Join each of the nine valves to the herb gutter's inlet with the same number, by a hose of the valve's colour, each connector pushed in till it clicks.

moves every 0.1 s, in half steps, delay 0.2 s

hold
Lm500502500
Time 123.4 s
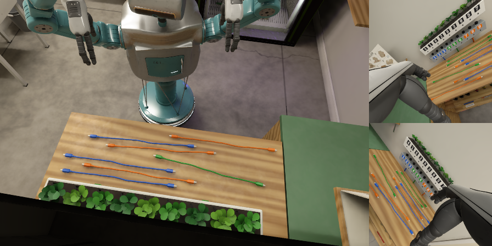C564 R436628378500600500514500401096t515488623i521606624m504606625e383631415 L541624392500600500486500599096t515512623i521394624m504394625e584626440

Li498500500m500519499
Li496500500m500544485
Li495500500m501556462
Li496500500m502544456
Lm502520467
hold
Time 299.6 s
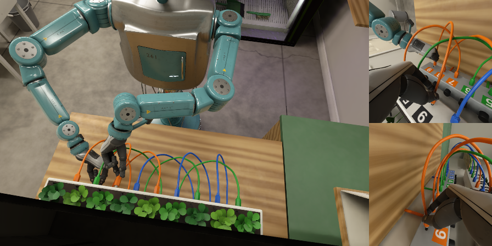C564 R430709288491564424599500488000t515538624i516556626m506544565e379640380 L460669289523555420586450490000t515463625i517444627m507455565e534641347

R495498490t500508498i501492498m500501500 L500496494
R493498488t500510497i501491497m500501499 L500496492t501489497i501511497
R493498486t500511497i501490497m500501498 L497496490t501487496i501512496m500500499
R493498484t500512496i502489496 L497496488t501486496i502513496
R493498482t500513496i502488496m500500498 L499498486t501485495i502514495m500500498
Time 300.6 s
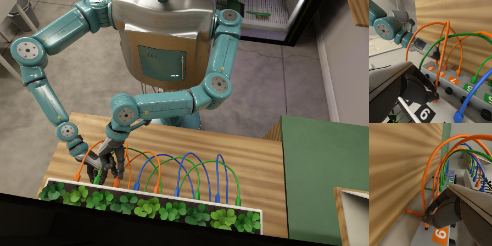C564 R430709288492565424599500489000t516538624i516556626m506545563e380641379 L459668288522555420586450489000t515463625i516445626m507455564e531640347

hold
R494498492
R494498500
R498500508
R503502514
R503502512t500511496i502488496
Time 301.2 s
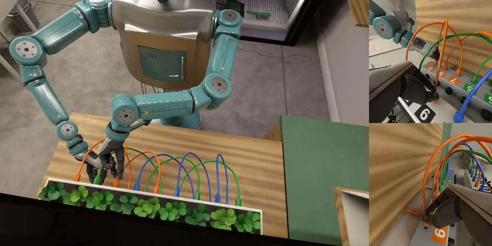C564 R429708288491564424599500488000t516538625i516556626m506545563e379640379 L458668287522556420586450489000t515462625i516445626m507455563e531640347

Rt500508498i501492498
Rt500506498i501493498m500500501
Rt500507498m500500502
hold
Rm500499502
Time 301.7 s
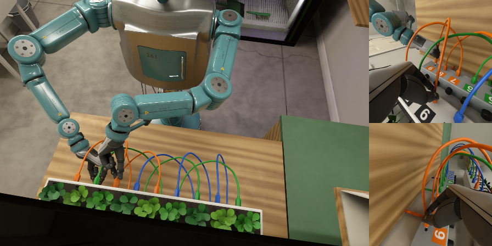C564 R430708290491564424599500488000t516538625i516556626m506545563e378640381 L458668287522556420586450489000t515462625i516445626m507455563e531640347

hold
R500502496
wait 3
R496500494500494500500
R491502490500490500500
R491502490
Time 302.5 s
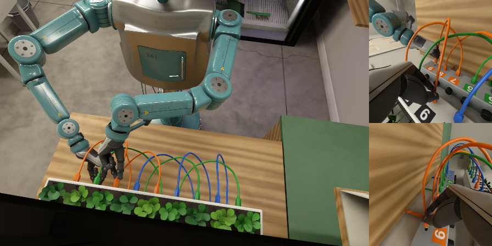C564 R430709290491564424599500488000t516538625i516556626m506544565e378640380 L458668287522556420586450489000t515462625i516445626m507455563e531640347

R495502490
R499500488 L504502492
R499502488
R497502490t500508498i501492498
R495500490t500510497i502491497
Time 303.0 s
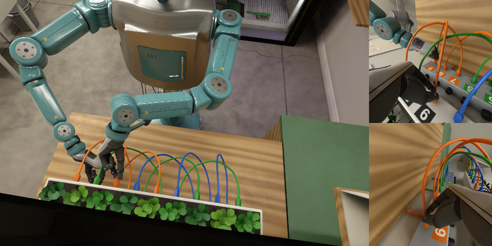C564 R429709288494564423600500492000t516538625i516556626m506544565e379642380 L458668287522556420586450489000t515462625i516445626m507455563e532640347

R493500488t500511497i502490497m500501499
R493498486t500512496i502488496m500501498
R493500486t500513496i502487495
R495498484t500514495i502486494
Rm500500499
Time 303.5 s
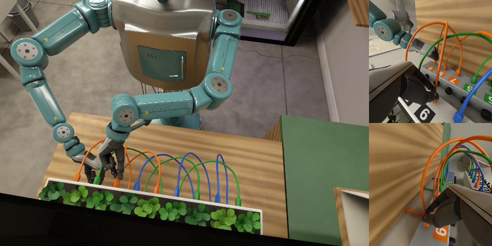C564 R428709287494565424600500493000t517538625i517556626m506545565e379642380 L459668287522555420586450489000t515462625i516445626m507455563e532640347

R495498486
Ri502485495
hold
R495500488t500515495i502483494 Lt502481494i503518493
R493498484t500518493i502480492 L503504486t502479493i504521492
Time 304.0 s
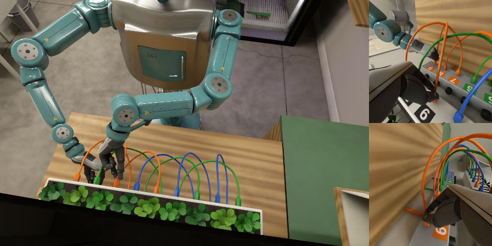C564 R428709286494565424600500493000t517540624i517557626m506545563e379642379 L459668287522555420586450489000t515462625i516445626m507455563e532640347

R489494481 L507508480t502478492
R486494473 L506508474
R488498467 L506506468
R488500465 L504504464
R488500463 L504504464
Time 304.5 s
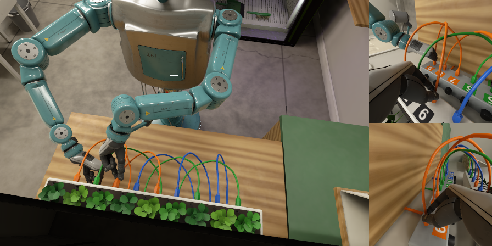C564 R427708286495565424600500493000t516539625i516557626m507545563e380643379 L459668287522556420586450489000t515462625i516445626m507455563e531641347

R486498465
R488502471
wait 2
R489500477t500516494i503482493m500500501 L506504474t501481493i503519493m500500501
R491500483498502500500t499506497i501492496m500498503 L505504480t500491496i501508496m500501505
R493502486t498495500i499503499m500500506 L505504486498500500500t499503498i499495499m500499507
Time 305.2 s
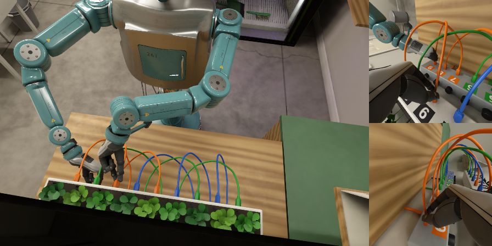C564 R427708285496565424600499494000t517539624i516557626m507545563e381643378 L459668286522556420586450489000t516462625i516445627m507455563e530640347

R496502492t498491500i498506499m500499506 L504502492t499508499i499490500m500501510
R498500500500500500500t498490500i499507500m500500505 L502500498500500500500t499508500i499491499
R500498506t498491500i498506500m500500502 L498498506t499508500i499493499
R503490512t499497500i499504500m500500502 L495490516t500503500i500497499
R503482516i500501500m500500502 L491484519i500499500
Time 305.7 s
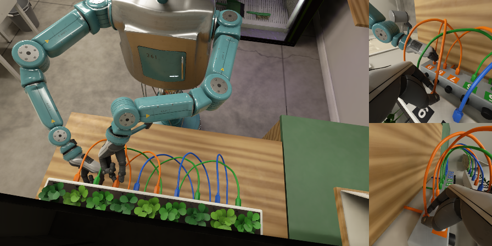C564 R427708284496565424600499494007t515531624i515563625m507544570e380643379 L459668285522556420586450489007t515469624i515437626m507457574e531640347

R500478526500506502500t500502500i500499500 L494482526t500499500i500501500
R497480542498512502500m500500502 L498484540
R492482565498510500500m500500502 L508486560
R489488585 L513490575i500501500e530492494
R492492597500502500500 L515494583
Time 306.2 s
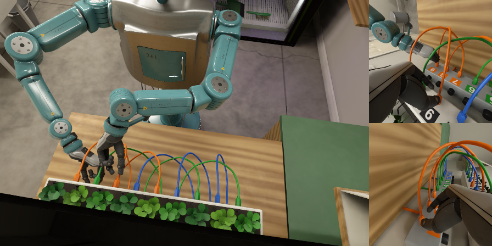C564 R427704290492565424599500489009t515530624i515564625m507544572e376636382 L458665292522556420586450489009t515470624i515436625m507457574e532639347

R502496602 L515498587
R508500604 L515500589
R508502606 L515498587
R508500606 L515498587
R506500604e466508566 L519498587
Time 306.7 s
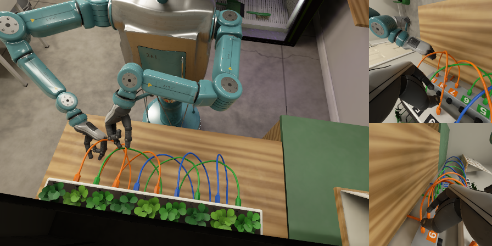C564 R426702315490564424599500487008t515530624i515564625m507544574e365630397 L461663313521555419586450489008t515470624i515436625m507457574e539638346

R494502593e463520578 L531498576
R477502580e465528590 L542500564e526482498
R471502556e473530584 L543502544e532468500
R474500534e484526565 L535500524500500498500
R483500515e492516539 L521500509
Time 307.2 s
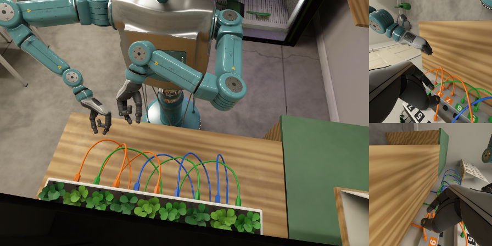C564 R424702342490564424599500487008t515531624i515564625m507544574e355635421 L469663335521555419586450489008t515470624i515437625m507457574e545635346

hold
hold
hold
hold
hold
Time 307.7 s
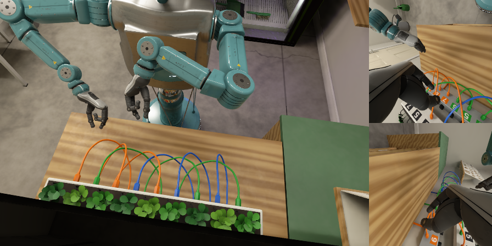C564 R421702345490564424599500487008t515531624i515564625m507544574e354637426 L473662337522555419586450489008t515470624i515437625m507457574e547634346

L500500500
hold
hold
hold
hold
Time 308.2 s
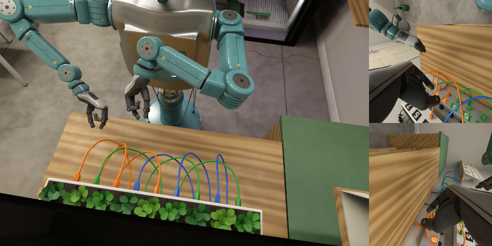C564 R421702345490564424599500487008t515531624i515564625m507544574e354637426 L473662337522555420586450489008t515470624i515437625m507457574e547634346

hold
hold
hold
hold
hold
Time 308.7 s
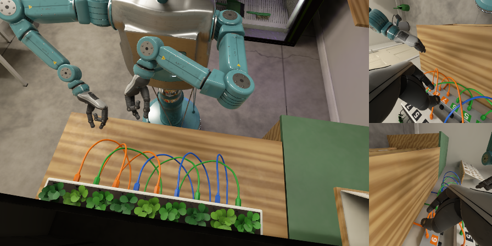C564 R421702345490564424599500487008t515531624i515564625m507544574e354637426 L473662337522555419586450489008t515470624i515437625m507457574e547634346

done
